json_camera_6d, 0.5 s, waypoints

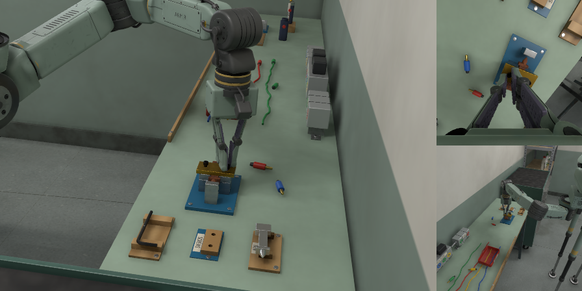R 17 23 1019, -5 90 44, -97 6 -25, 8. Base. Camera 543, 6 -90 -44
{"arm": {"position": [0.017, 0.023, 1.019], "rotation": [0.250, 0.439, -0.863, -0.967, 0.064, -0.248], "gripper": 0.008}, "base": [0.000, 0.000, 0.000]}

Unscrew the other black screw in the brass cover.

{"arm": {"position": [0.017, 0.023, 1.019], "rotation": [0.255, 0.439, -0.861, -0.965, 0.066, -0.252], "gripper": 0.015}, "base": [0.000, 0.000, 0.000]}
